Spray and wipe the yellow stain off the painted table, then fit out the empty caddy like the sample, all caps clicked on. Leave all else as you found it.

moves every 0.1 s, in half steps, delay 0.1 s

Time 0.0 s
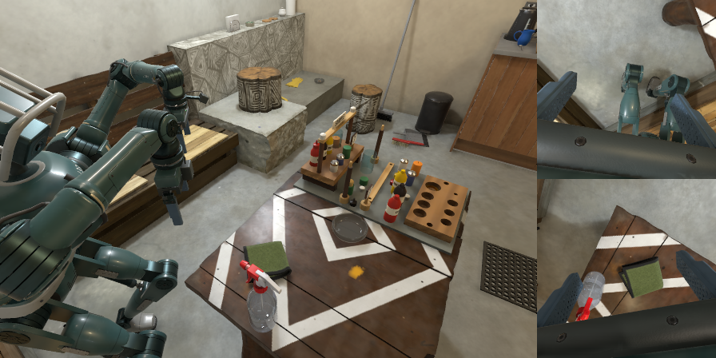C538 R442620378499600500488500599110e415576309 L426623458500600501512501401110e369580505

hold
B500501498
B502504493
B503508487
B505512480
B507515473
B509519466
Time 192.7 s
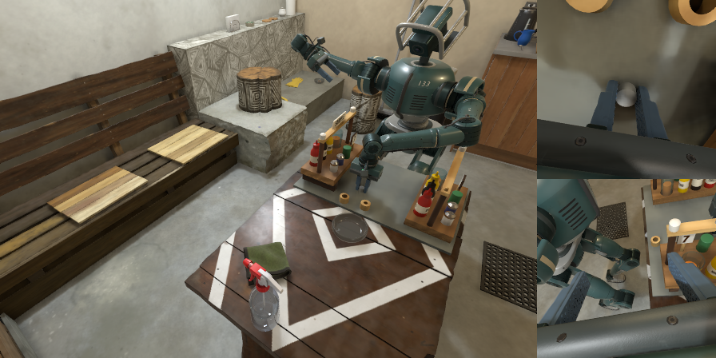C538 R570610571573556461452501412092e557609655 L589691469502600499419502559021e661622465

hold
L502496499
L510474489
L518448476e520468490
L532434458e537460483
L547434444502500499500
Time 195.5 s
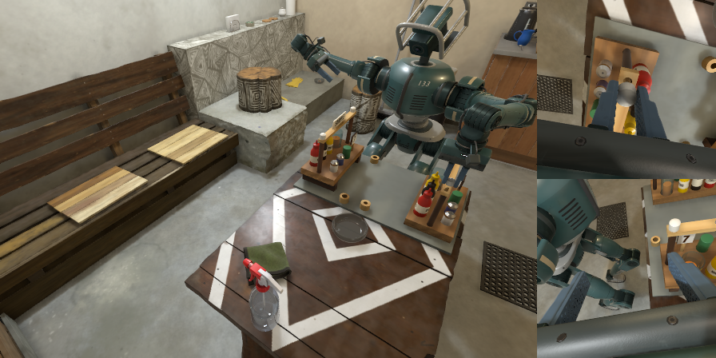C538 R570610571573556461452501412092e557609655 L632639416502600501419501558020e690601458

L500524500
L500522500
L500518500
L500514500
L500514500
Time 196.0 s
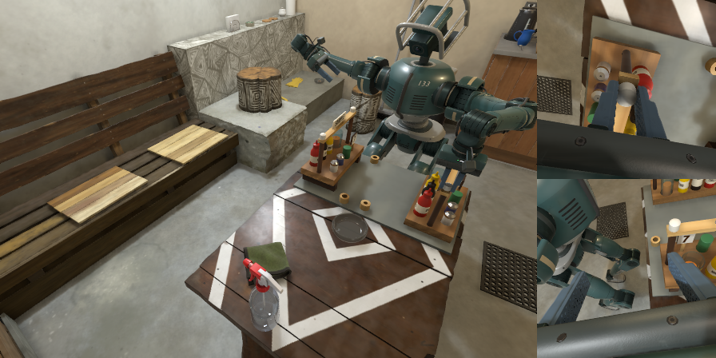C538 R570610571573556461452501412092e557609655 L632644416502600501419501558020e692603457

L500516500
L500522500
L502526499
L502526499
hold
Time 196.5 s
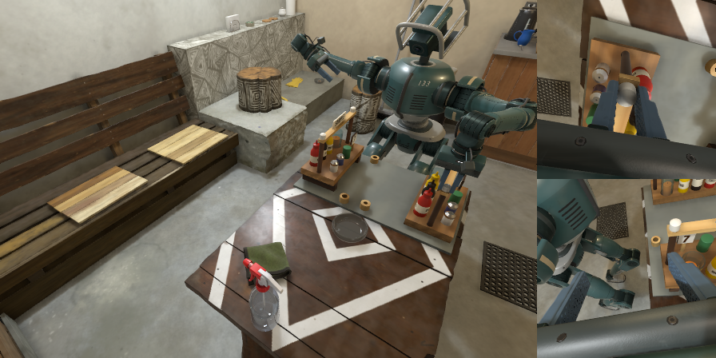C538 R570610571573556461452501412092e557609656 L632645416501600500419501559021e692604457

L501512497
L502502496
L502500499
hold
hold
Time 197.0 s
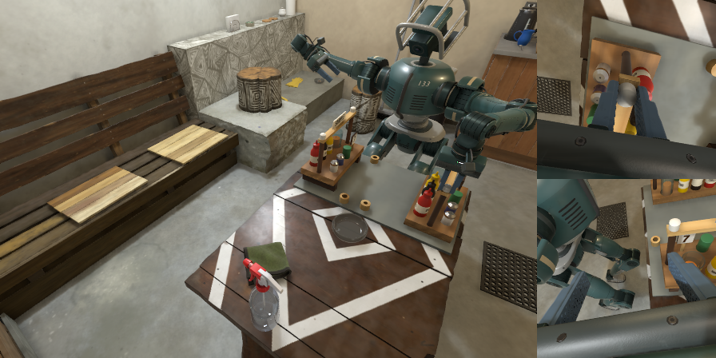C538 R570610571573556461452501412092e557609655 L632645416502600501419501558020e692604457

hold
L500500500500500500540
L500500500500500500540
L500500500500500500540
L500500500500500500540
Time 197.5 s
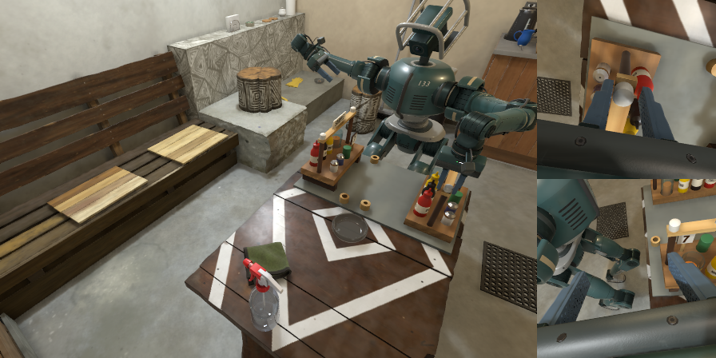C538 R570610571573556461452501412092e557609655 L632645416502600500419501559036e692604457

L500500500500500500535
hold
hold
hold
L500496500
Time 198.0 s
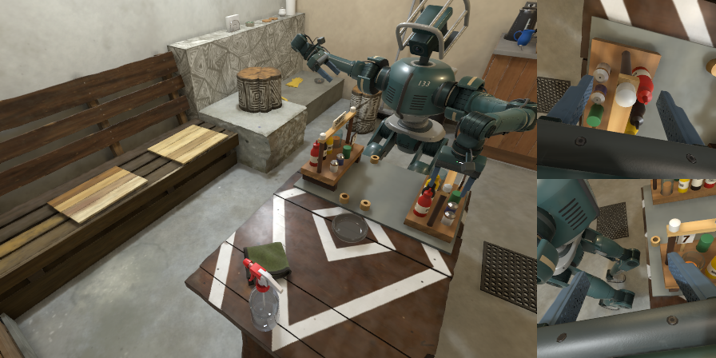C538 R570610571573556461452501412092e557609655 L632645416502600500419501559075e692604457

L500470504
L501444513
L506444546495500503500
L512458578492500505500
L518470595488500508500
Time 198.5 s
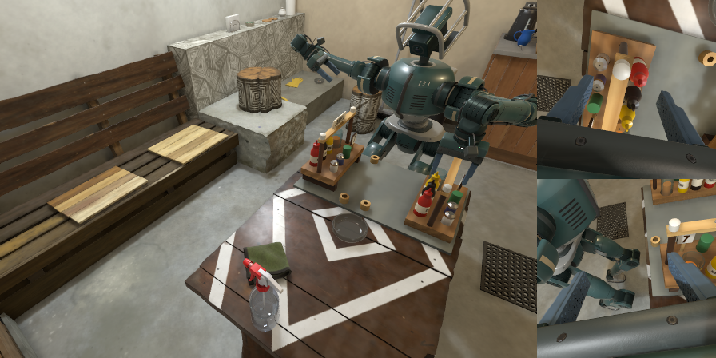C538 R569610571573556461452501412092e557609655 L633635423500600498419501558075e694600458

L516472599488500508500e568488506
L517474601491500508500
L517474601491500508500
L517476601491500508500
L515474602490500506500
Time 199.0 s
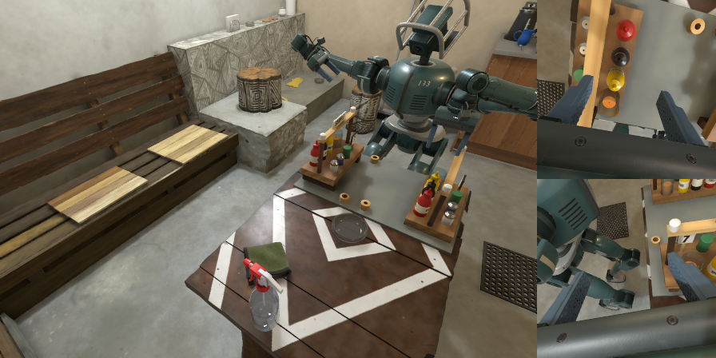C538 R570610571573556461452501412092e557609655 L637628448492599487419501558075e711598459

L517474601490500506500
L517474601491500508500e516476514
L517476596491500508500
L513476591493500507500
L510482572493500504500
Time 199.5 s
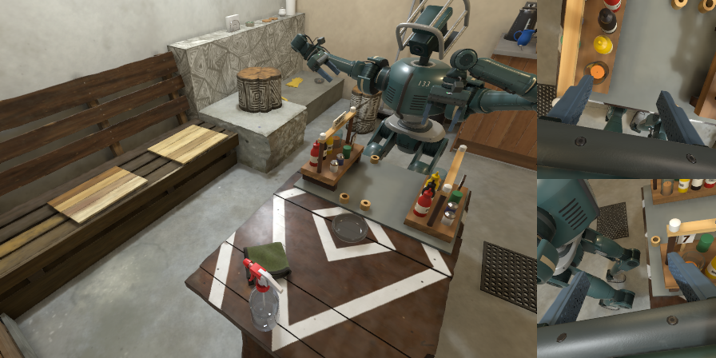C538 R570610571573556461452501412092e557609655 L641621474485596477419501558075e716593462

L507488552495500503500
L504494528
hold
hold
hold
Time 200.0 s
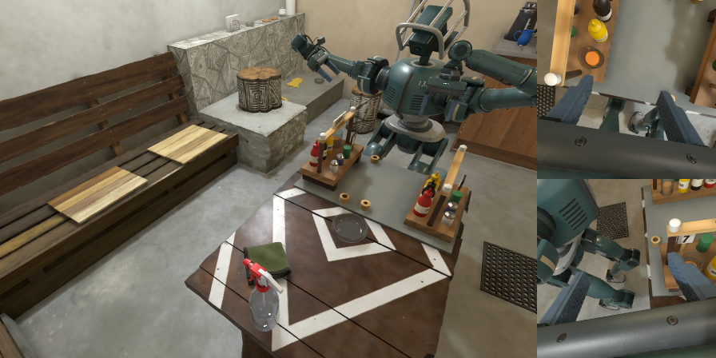C538 R570610571573556461452501412092e557609655 L642618483483595474419501558075e714589464

L500500500
hold
hold
hold
hold
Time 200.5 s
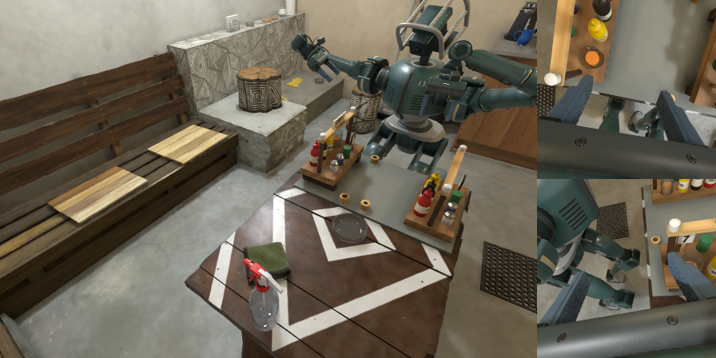C538 R570610571573556461452501412092e557609655 L642618483483595474419501558075e714589464

hold
hold
hold
hold
hold
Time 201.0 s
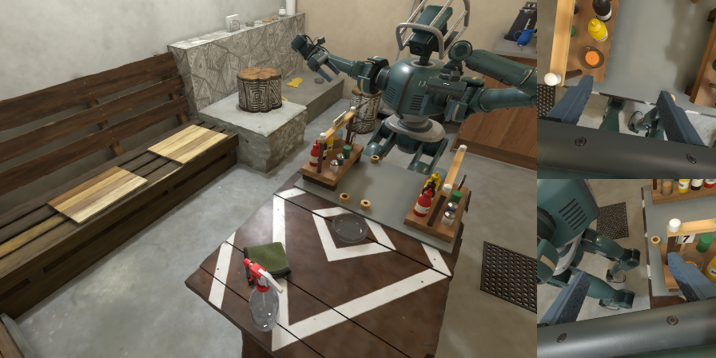C538 R570610571573556461452501412092e557609655 L642618483483595474419501558075e714589464

done
